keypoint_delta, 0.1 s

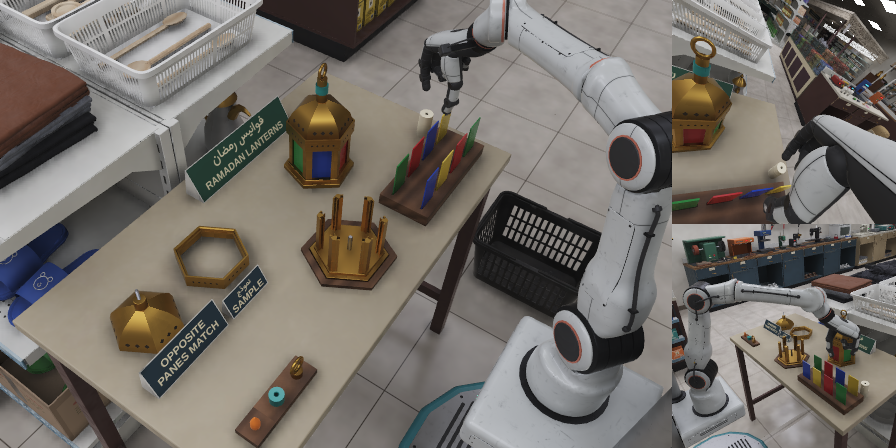R 267 853 1143, 0 100 -2, -40 2 92, 45, tips 22 20 177, 22 110 178, 9 62 106, -14 57 94, -30 55 85. Base. Camera 1059, 4 75 66, 100 -5 0

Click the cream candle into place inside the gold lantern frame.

R500527546489502513515500495t500510500i500492500m500500501r500500500l500500500 B500500500
